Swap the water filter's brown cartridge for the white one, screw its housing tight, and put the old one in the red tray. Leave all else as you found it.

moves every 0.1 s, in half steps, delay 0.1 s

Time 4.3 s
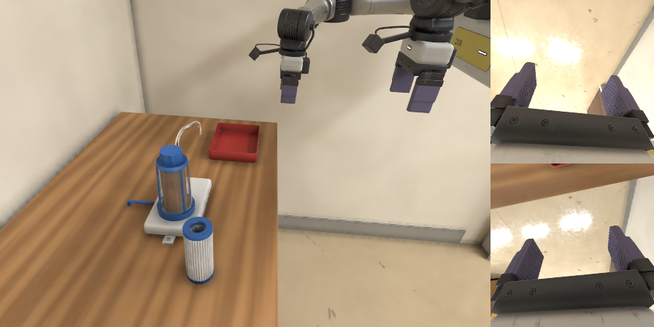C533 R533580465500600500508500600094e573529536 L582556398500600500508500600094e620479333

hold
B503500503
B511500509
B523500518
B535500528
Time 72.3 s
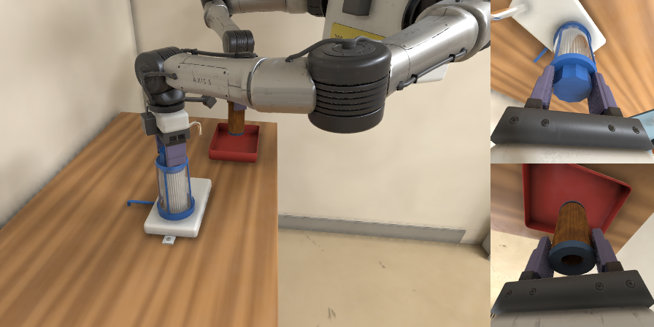C533 R497597485500600500462500593053e477535562 L465590394500600500543500409049e535535353

L500500500500570500509e498492500
L500500500500530500500
hold
hold
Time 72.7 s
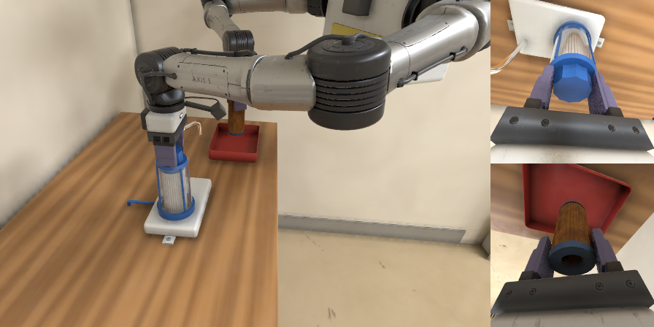C533 R497597485500600500462500593053e477535562 L465591394500600500491500400054e535534353

hold
hold
hold
L500500500500454500500
L500500500500408500500
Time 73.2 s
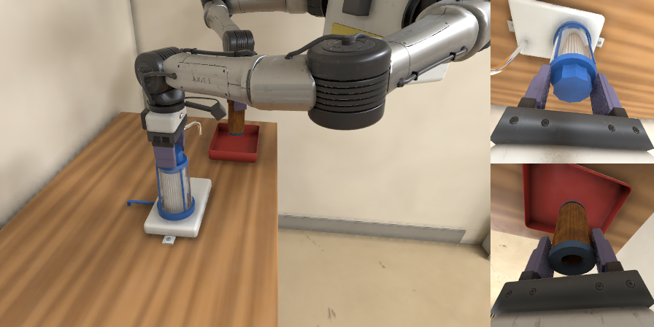C533 R497597485500600500462500593053e477535562 L465590394500600500494500400058e535534353

L500500500500386500500
L500500500500384500500e500502500
L500500500500384500500
L500498500500386500500
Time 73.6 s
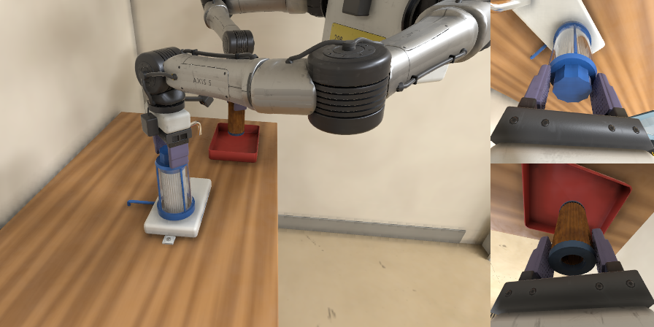C533 R497597485500600500462500593053e477535562 L465590394499600500568500427058e535535353

L500500500500384498500
L500500500500384498500e500506502
L500500500500386500500
L500500500500386500500
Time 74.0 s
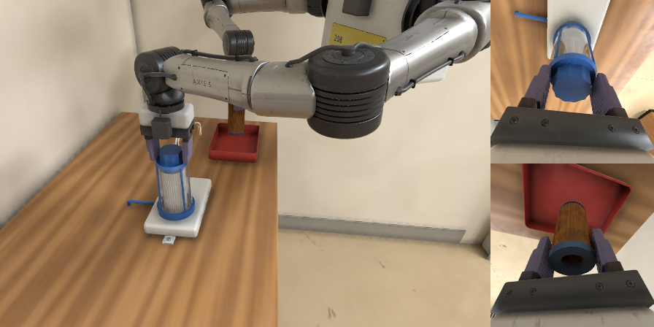C533 R497597485500600500462500593053e477535562 L465590394500600500600500491058e535537353

L500502500500384500500e502506500
L500502500500384500500
L498498500500384500500
L500500500500386500500e498506502
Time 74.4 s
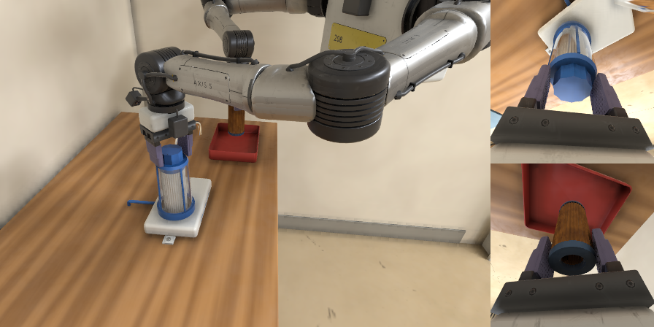C533 R497597485500600500462500593053e477535562 L465590394500600500566500575058e535538353

L500500500500384500500
L500500500500384500500
L500500500500384500500
L500500502500392500460e500508502
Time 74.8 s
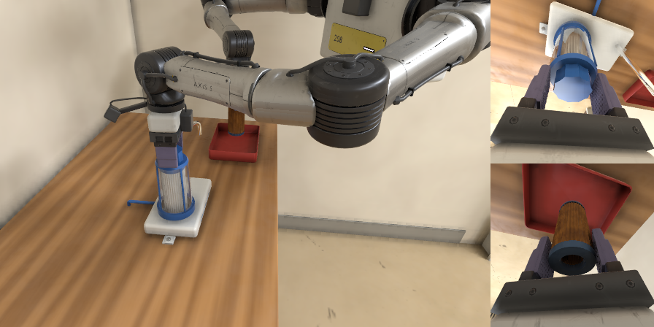C533 R497597485500600500462500593053e477535562 L465590394500600500488500599058e536540353

L500500500500428500460
L500500500500468500460
hold
L500500500500508500460
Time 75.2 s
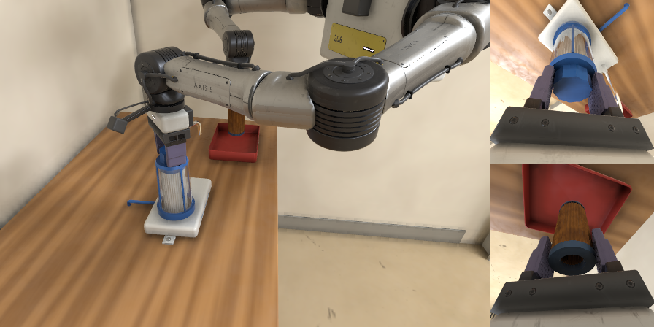C533 R497597485500600500462500593053e477535562 L465590394500600500447500585049e536541353

L500500500500546500490
L500500500500584500490
L500500500500604500490
L500500500500608500500e498486498
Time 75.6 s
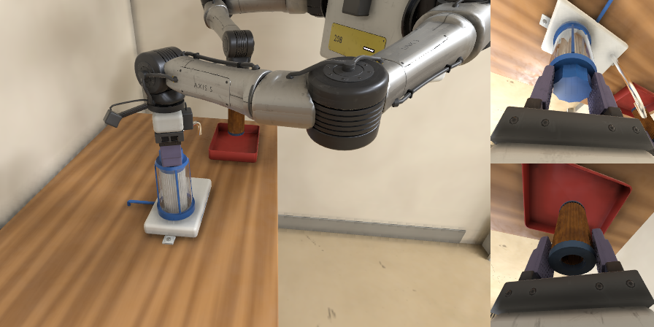C533 R497597485500600500462500593053e477535562 L465590394500600500484500599049e536541353

L500500500500608500500
L500500500500608500500
L500500500500608500500
L500500500500608500500e500488498
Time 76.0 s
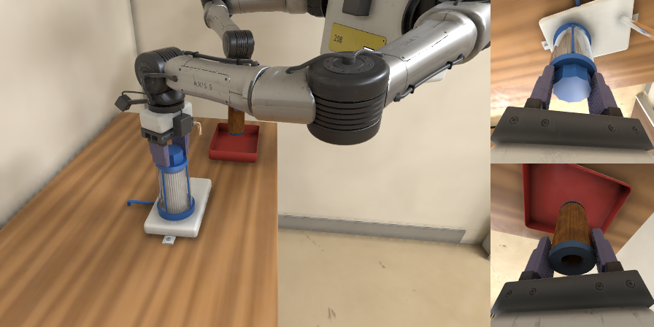C533 R497597485500600500462500593053e477535562 L465591394500600500559500581049e536539353

L500500500500608500500
L500500500500608500500
L500500500500608500500
L500500500500608500500e496488501
